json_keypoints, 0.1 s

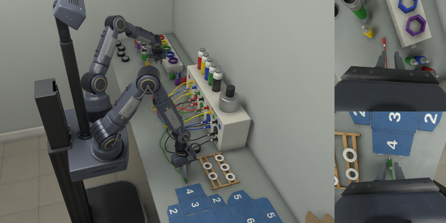R 394 -353 52, 4 -25 -97, -99 -17 0, 24. L 515 551 123, 18 41 -90, 91 -42 -1, 23. Base. Camera 19 -1293 1301, 22 73 -65, 96 -29 0
{"right": {"points": [389.5, -322.1, 167.5, 416.0, -348.8, 51.4, 372.6, -356.2, 51.6]}, "left": {"points": [494.3, 501.7, 230.4, 535.2, 541.5, 122.7, 495.7, 559.8, 123.2]}, "base": [0.0, 0.0, 0.000]}

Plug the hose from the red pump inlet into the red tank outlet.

{"right": {"points": [389.4, -322.1, 167.7, 415.9, -348.8, 51.6, 372.4, -356.2, 51.7]}, "left": {"points": [492.6, 541.0, 201.9, 530.6, 586.2, 95.2, 489.6, 600.5, 95.5]}}
